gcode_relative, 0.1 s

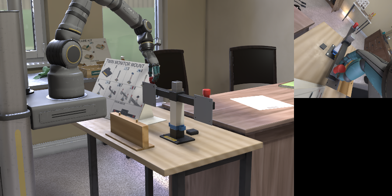R 453 10 228, 5 20 -98, -20 -96 -20, 25, tips 10 21 104, 19 58 105, 7 60 105. Base. Camera -487 -1387 514, 53 82 -22, 84 -55 -2

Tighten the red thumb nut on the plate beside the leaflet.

G91 G1 X0.0 Y0.0 Z0.0 A0.0 B-0.1 C0.7 S35.1
M100 (thumb) 0.9 -6.4 -1.0
M100 (index) 0.7 4.6 -0.1
M100 (middle) 0.3 3.6 0.0
